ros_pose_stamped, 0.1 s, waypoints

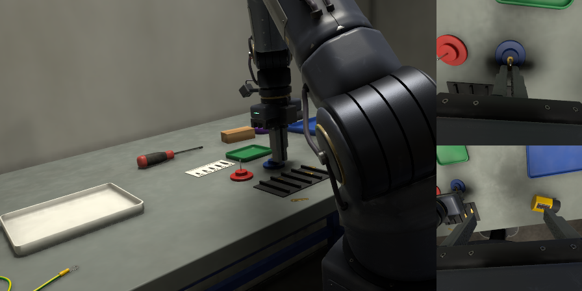R 469 -176 234, 0 0 -100, 0 -100 0, 110. L 466 3 29, 0 0 -100, 6 -100 0, 6. Camera -192 552 288, 83 -50 -25, -54 -84 -11
right_pose: {position: {x: 0.4690, y: -0.1761, z: 0.2337}, orientation: {x: 1.000, y: 0.000, z: -0.001, w: 0.000}}
right_gripper: {position: 0.1100}
left_pose: {position: {x: 0.4659, y: 0.0025, z: 0.0285}, orientation: {x: -1.000, y: -0.030, z: 0.001, w: 0.001}}
left_gripper: {position: 0.0063}

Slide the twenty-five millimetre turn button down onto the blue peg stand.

right_pose: {position: {x: 0.4691, y: -0.1756, z: 0.2337}, orientation: {x: 1.000, y: 0.000, z: 0.000, w: 0.000}}
left_pose: {position: {x: 0.4660, y: 0.0027, z: 0.0291}, orientation: {x: -1.000, y: -0.030, z: 0.001, w: 0.000}}
left_gripper: {position: 0.0173}
